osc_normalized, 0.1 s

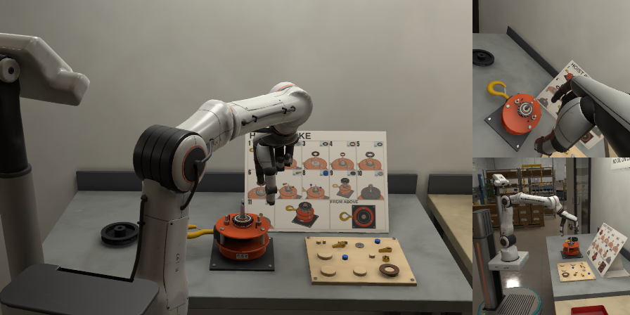R 625 -64 1031, 1 0 -100, 91 42 1, 69, tips 21 3 177, 22 125 178, 9 62 106, -14 57 93, -31 56 85. Base. Camera -734 -374 1648, 90 26 -36, 27 -96 0

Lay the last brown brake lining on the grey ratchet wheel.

[-0.002, -0.084, -0.031, 0.000, 0.000, 0.000, 0.22, -0.001, 0.011, 0.000, 0.000, -0.025, -0.001, 0.000, 0.000, 0.000, 0.000, 0.000, 0.000, 0.000, 0.000, 0.000, 0.000, 0.000, 0.000]
